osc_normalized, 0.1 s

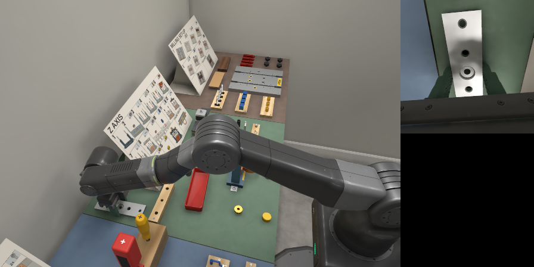R 799 63 15, 0 0 -100, 5 -100 0, 48. Base. Camera 382 483 811, 21 -71 -67, -96 -27 -2

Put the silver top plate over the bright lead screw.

[-0.002, -0.005, 0.085, -0.002, 0.002, 0.027, 0.32, 0.000, 0.000, 0.000]
